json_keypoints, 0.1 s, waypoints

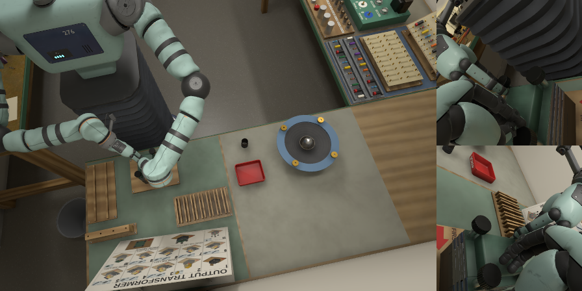R 363 83 139, 3 3 -100, 70 71 4, 31, tips 13 18 104, 20 61 105, 5 61 105. L 427 145 139, -1 -2 -100, 70 71 -2, 0, tips 12 -47 98, 21 -46 106, 5 -49 108. Base. Camera 780 392 1097, -38 1 -93, 20 98 -7
{"right": {"points": [359.2, 79.7, 258.7, 344.8, 64.7, 137.8, 380.4, 100.9, 139.8], "thumb": [12.8, 17.7, 104.4], "index": [20.3, 61.0, 105.0], "middle": [5.1, 61.1, 105.2]}, "left": {"points": [428.4, 146.7, 259.0, 434.2, 152.0, 138.8, 420.2, 137.7, 139.2], "thumb": [12.3, -46.8, 98.0], "index": [21.2, -46.1, 106.2], "middle": [5.2, -49.2, 107.9]}, "base": [0.0, 0.0, 0.000]}

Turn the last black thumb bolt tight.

{"right": {"points": [360.5, 80.5, 259.4, 345.7, 65.0, 138.6, 381.0, 101.1, 140.2], "thumb": [13.5, 17.3, 104.4], "index": [20.3, 61.9, 105.0], "middle": [4.7, 61.3, 105.2]}, "left": {"points": [429.7, 146.7, 258.7, 436.7, 154.2, 138.7, 422.3, 139.1, 138.7], "thumb": [14.7, -50.5, 96.4], "index": [17.6, -33.9, 101.0], "middle": [4.5, -34.5, 100.1]}, "base": [-0.1, 0.2, 0.000]}
